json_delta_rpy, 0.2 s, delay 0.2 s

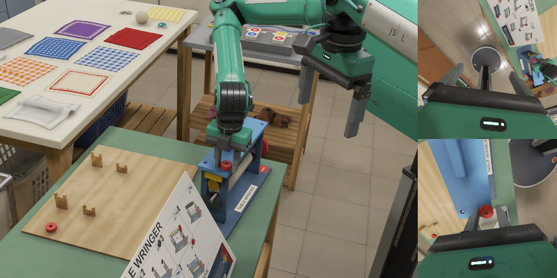R 375 -306 222, 0 0 -100, -60 80 0, 39. L 421 57 592, 0 0 -100, 0 -100 0, 110. Base. Camera 952 572 999, -42 -72 -55, -87 48 4

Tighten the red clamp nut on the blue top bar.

{"right": {"position": {"x": 0.1, "y": -0.7, "z": 0.1}, "rotation": {"roll": 0.1, "pitch": 0.0, "yaw": -0.3}, "grip": 0.00}}
